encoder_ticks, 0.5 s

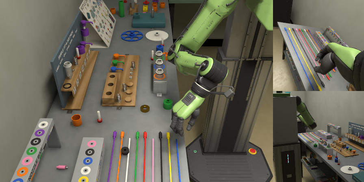R joints -2 33 122 -102 65, 416 -369 175, 0 0 -100, 52 -86 0, 19, tips 15 30 124, 24 64 125, 6 64 125, -10 40 66. Torso joints 815. Base. Camera 1062 -501 857, -78 -3 -62, -2 100 -3
2027,2426,3436,883,2792,19,15,30,124,24,64,125,6,64,125,-10,40,66,815,0,0,2048

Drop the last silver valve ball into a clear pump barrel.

2031,2424,3430,885,2788,19,15,29,124,24,64,125,6,64,125,-10,40,66,815,-67,-4,2125
